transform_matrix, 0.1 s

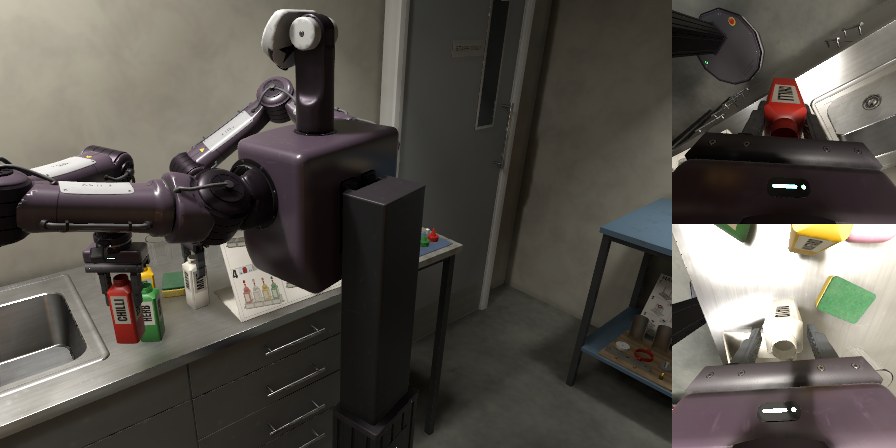R 489 7 118, 0 0 -100, 99 -16 0, 66. L 340 279 207, 0 0 -100, 76 65 0, 46. Base. Camera -537 683 751, 57 -72 -39, -78 -63 1
right matrix: 0.163 0.987 -0.005 0.489 0.987 -0.163 -0.004 0.007 -0.005 -0.004 -1.000 0.118; gripper: 0.066
left matrix: -0.649 0.761 0.001 0.340 0.761 0.649 0.004 0.279 0.002 0.003 -1.000 0.207; gripper: 0.046
base: 0.000 0.000 0.000

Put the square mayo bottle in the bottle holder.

right matrix: 0.158 0.988 0.003 0.488 0.988 -0.158 -0.003 0.007 -0.003 0.003 -1.000 0.101
left matrix: -0.649 0.761 0.002 0.340 0.761 0.649 0.004 0.279 0.002 0.004 -1.000 0.207; gripper: 0.038
